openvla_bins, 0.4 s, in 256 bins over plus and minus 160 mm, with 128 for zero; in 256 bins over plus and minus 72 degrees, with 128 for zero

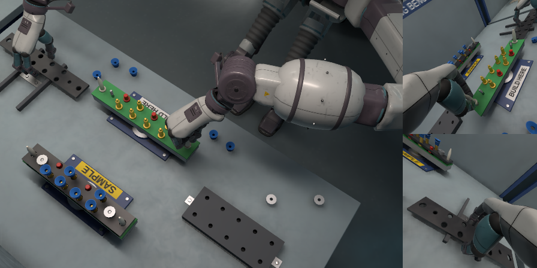R -491 -220 1251, -2 45 89, -58 72 -37, 51, tips 22 21 153, 30 92 155, 5 93 155. L -37 16 1049, -1 48 88, 90 -37 21, 0, tips 21 -43 152, 24 -70 155, 9 -55 79. Base. Camera 1058, 2 -45 -89

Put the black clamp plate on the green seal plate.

128 128 128 128 128 128 77 128 128 128 128 129 129 128 128 128 128 130 133 128 128 128 1 128 128 128 128 128 128 128 128 128 128 128 128
